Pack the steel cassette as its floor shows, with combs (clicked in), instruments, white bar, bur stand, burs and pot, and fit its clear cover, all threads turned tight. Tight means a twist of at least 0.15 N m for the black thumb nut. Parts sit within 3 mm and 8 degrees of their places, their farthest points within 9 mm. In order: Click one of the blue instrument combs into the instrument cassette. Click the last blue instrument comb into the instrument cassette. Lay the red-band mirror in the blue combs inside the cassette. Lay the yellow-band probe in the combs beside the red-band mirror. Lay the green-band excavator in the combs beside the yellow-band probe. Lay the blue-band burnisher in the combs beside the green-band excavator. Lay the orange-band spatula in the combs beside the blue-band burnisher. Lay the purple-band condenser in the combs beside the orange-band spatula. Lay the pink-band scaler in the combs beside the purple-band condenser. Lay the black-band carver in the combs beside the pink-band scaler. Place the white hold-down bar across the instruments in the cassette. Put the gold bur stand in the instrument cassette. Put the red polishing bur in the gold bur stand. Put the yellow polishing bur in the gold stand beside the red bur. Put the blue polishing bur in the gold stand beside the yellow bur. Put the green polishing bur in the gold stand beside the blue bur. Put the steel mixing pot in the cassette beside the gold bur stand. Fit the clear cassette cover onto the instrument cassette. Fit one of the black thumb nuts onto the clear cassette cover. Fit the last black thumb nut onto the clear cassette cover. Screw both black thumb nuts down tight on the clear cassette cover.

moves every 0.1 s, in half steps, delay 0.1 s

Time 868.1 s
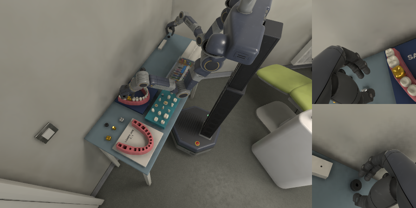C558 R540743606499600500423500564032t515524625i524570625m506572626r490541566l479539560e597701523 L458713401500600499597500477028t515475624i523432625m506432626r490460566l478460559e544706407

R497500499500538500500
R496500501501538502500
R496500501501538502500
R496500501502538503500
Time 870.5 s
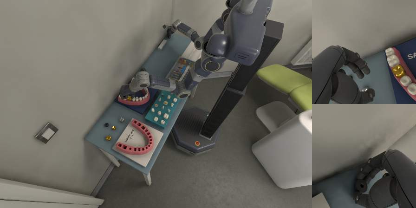C558 R538752609490599506489493599021t515527625i524563625m506564626r490541566l479539560e593702516 L458714400500600500597500477028t515475624i523432625m506432626r490460566l478460559e544706407

R503500498t500508499i500499499m500495499r500500499l500500499
R503490498t501513497i499497498m500493498r500500497l500500497
R502476499l501500497
R500468500i499496499r500500497
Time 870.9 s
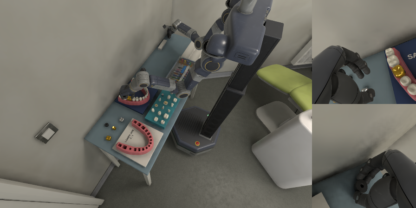C558 R538752609490599506489493599020t515528624i524563625m507563626r490541565l478539559e593702516 L458714400500600500597500477028t515475624i523432625m506432626r490460566l478460559e544706407

R502470499r500500497l501501497
R502480499t500510498
Rr500500497l500500498
Rr500501497l500500498
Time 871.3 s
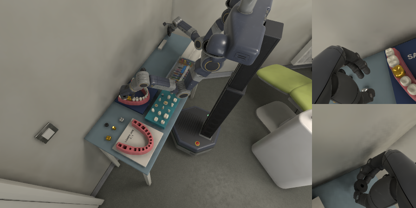C558 R538746609490599506489493599019t516529624i524563625m507563626r490540561l479540555e593702516 L458713400500600500597500477028t515475624i523432625m506432626r490460566l478460559e544706407

hold
Rr500501497l500501498
Re509500510
Re521500520
